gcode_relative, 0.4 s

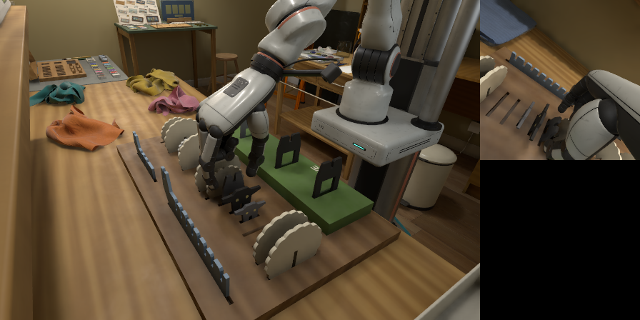R 674 180 86, -1 -1 -100, 100 1 -1, 39, tips 21 25 177, 21 109 178, 9 62 105, -14 57 94, -30 55 84. Camera 912 583 405, -45 -72 -52, -86 52 3

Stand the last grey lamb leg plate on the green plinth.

G91 G1 X0.8 Y1.3 Z-17.7 A0.0 B0.0 C0.0 S38.7
